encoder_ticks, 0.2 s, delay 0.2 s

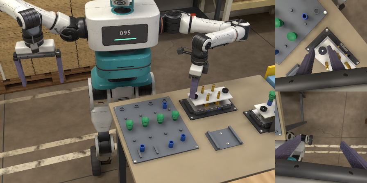R joints -12 126 31 106 -52 94 -149, 370 -348 256, 0 0 -100, 0 -100 0, 128. L joints 87 70 -75 129 -83 100 -59, 340 281 94, 0 0 -100, -87 48 0, 41. Torso joints 342. Base. Camera 1365 -159 991, -76 14 -64, 17 99 1
1916,3480,2399,3249,1458,3119,347,128,3038,2845,1197,3518,1106,3186,1374,41,342,0,0,2048

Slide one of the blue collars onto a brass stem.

1916,3478,2398,3252,1456,3117,348,128,3038,2697,1158,3552,1081,3160,1551,32,343,0,0,2048
